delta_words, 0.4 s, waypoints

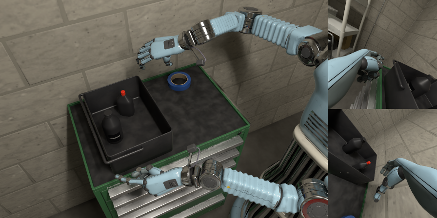R -51 700 843, -3 91 42, -100 0 -7, 89, tips 16 36 127, 25 142 128, 6 141 127, -12 142 122, -28 145 106. L -106 826 458, -46 38 80, 84 -10 53, 0, tips 35 -120 85, 32 -168 126, 6 -62 74, -9 -58 68, -22 -57 61. Camera 1897, -2 75 66, 100 3 0

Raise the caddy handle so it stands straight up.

R right 0 close 1t500500500i500500500m500500500r500501500l500500500 L left 9 down 12 away 20t499501501i500501501m500500495r500500496l501500495
